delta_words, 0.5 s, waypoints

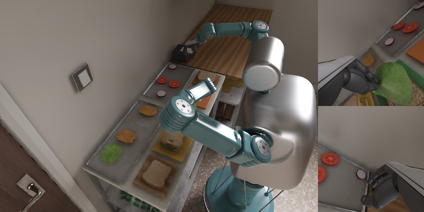R 168 721 1148, 0 100 0, -70 0 71, 33, tips 15 23 124, 21 71 125, 4 71 125. L 90 768 720, 0 100 -1, 91 0 -43, 0, tips 14 -40 125, 23 -50 126, 5 -45 125. Base. Camera 864, -3 71 70, 100 4 0

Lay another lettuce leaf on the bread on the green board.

R right 0 tipaway 0 close 1t500500500i500500500m500500500 L right 5 down 14 away 3 tipaway 0t502488496i498509496m500503499 B500500500
